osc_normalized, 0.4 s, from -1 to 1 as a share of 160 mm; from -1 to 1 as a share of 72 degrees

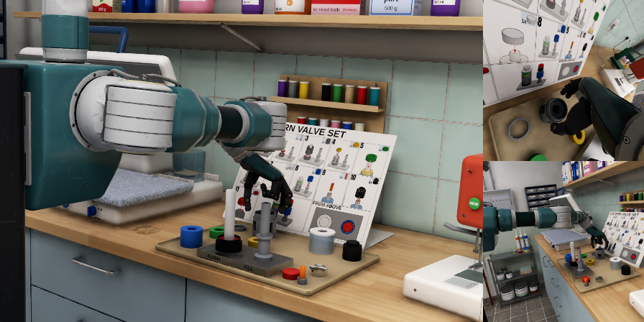R 678 31 82, 0 0 -100, 61 -79 0, 66, tips 15 6 125, 24 87 125, 6 87 126, -10 40 66, -21 39 59. Base. Camera -618 -881 469, 78 60 -17, 61 -79 4

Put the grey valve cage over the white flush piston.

[0.000, -0.001, -0.063, 0.000, 0.000, 0.000, -0.35, 0.001, 0.013, -0.001, 0.001, -0.004, 0.000, 0.000, -0.006, -0.002, 0.000, 0.000, 0.000, 0.000, 0.000, 0.000, 0.000, 0.000, 0.000]
